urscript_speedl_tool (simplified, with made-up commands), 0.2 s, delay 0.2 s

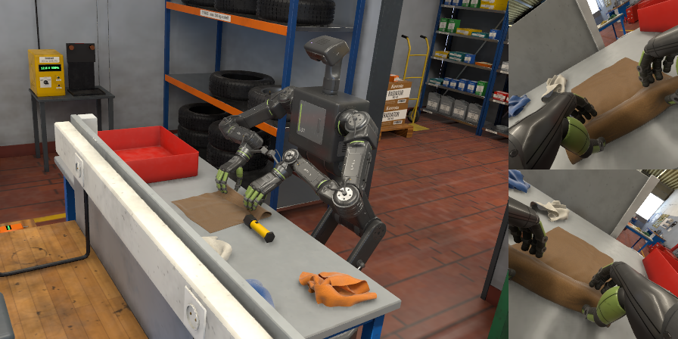R -32 790 1829, -1 97 -23, -79 -15 -59, 37, tips 15 22 124, 21 72 125, 4 76 125, -12 72 122, -28 73 109. L 60 790 1713, -21 98 6, 79 14 59, 43, tips 15 -18 124, 21 -76 126, 4 -77 125, -13 -75 122, -28 -77 109. Base. Camera 1670, 3 36 93, 100 -8 0

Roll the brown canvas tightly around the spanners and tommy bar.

right: speedl(in_tool([-0.003, 0.002, -0.006, 0.15, -0.01, 0.03]), a=5)
right: rq_move(168)
right: set_thumb([0.000, -0.005, 0.002])
right: set_index([0.000, 0.000, 0.000])
right: set_middle([0.000, -0.005, 0.000])
right: set_ring([0.000, -0.006, -0.002])
right: set_little([0.000, -0.009, 0.000])
left: speedl(in_tool([0.001, 0.000, -0.001, -0.15, 0.00, -0.03]), a=5)
left: rq_move(150)
left: set_thumb([0.000, 0.006, 0.000])
left: set_index([0.002, -0.007, 0.000])
left: set_middle([-0.001, 0.005, 0.000])
left: set_ring([0.000, -0.010, 0.000])
left: set_little([0.000, -0.011, 0.000])
set_base([0.000, 0.000, 0.00])
